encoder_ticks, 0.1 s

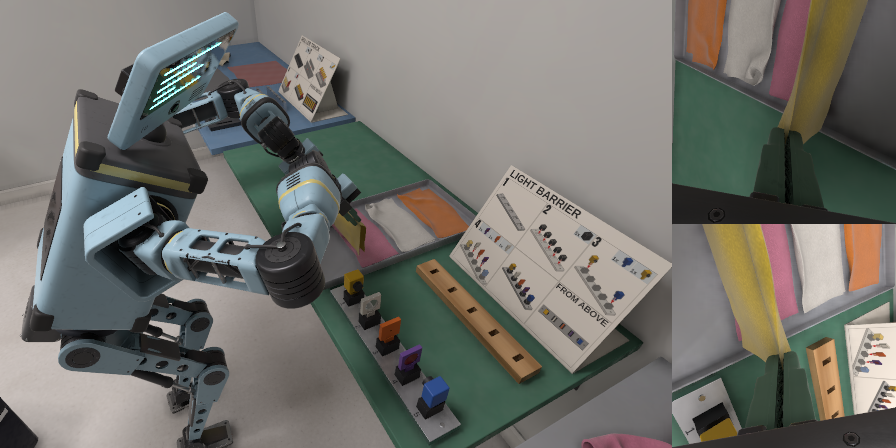R joints 141 56 -101 124 -110 77 -20, 540 -245 173, 56 -1 -83, 83 1 56, 2. L joints 130 8 -88 100 -115 93 2, 539 -36 172, 57 1 -82, -82 -2 -57, 2. Torso joints 348. Base. Camera 122 -986 830, 35 70 -62, 89 -45 0
3653,2687,901,3454,800,2920,1821,2,3530,2141,1042,3188,738,3107,2074,2,348,0,0,2048

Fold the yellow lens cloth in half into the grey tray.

3653,2687,901,3455,799,2920,1821,0,3530,2140,1041,3188,738,3107,2075,1,348,0,0,2048
